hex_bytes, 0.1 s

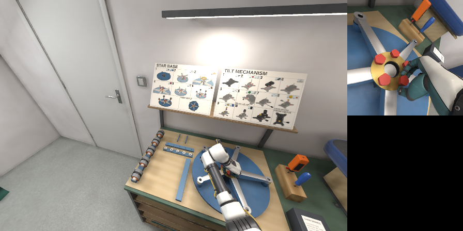R 331 705 397, -1 100 0, 99 1 -12, 28, tips 15 25 124, 24 68 125, 6 68 125, -10 41 61, -22 40 55. Base. Head -13 35. Camera 817, 0 58 81, 100 0 0

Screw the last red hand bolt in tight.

7F280780280B7EB582B2B8008008008008008008008008008017F58168007FE80E800800800800800
